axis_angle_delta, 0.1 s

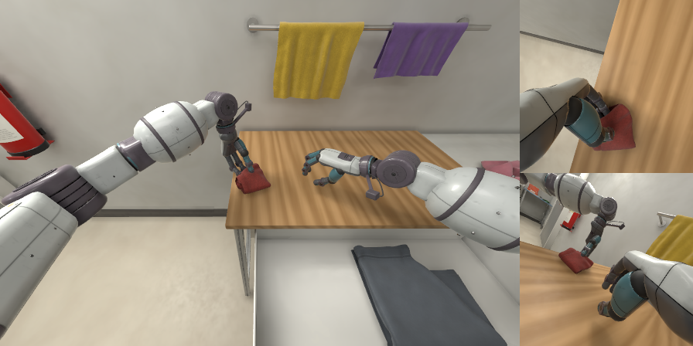R 721 -188 220, 32 35 -88, 59 66 47, 30, tips 21 33 153, 30 83 155, 6 84 154. L 778 50 200, -47 -55 -69, -44 -54 72, 24, tips 21 -36 153, 30 -81 155, 6 -81 154. Base. Head 0 42. Camera 236 0 673, 74 0 -67, 0 -100 0

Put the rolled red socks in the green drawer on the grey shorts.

right gripper: 3.1; thumb: 0.0 0.0 -0.1; index: 0.0 0.1 0.0
left position: 0.0 0.1 0.2; gripper: 1.9; thumb: 0.0 -0.5 -0.1; index: 0.0 0.4 -0.1; middle: 0.0 0.2 0.0
